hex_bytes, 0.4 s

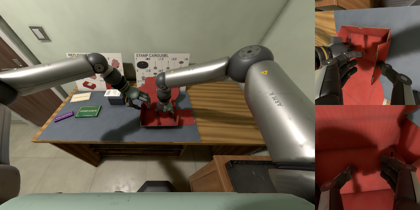R 47 579 439, 6 99 14, 100 -6 2, 63, tips 0 -41 145, 23 40 147, 0 40 146, -23 40 147. L -84 463 411, 50 87 2, -87 50 -4, 50, tips 0 35 145, 23 -33 147, 0 -33 147, -23 -33 147. Base. Head 0 48. Camera 612, 0 74 67, 100 0 0

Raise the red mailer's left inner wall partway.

8028068038008008007378008008008008008008008008008008008007EA72A85D7AD8047FD9DB800800800800800800800800800800800800800800800800800
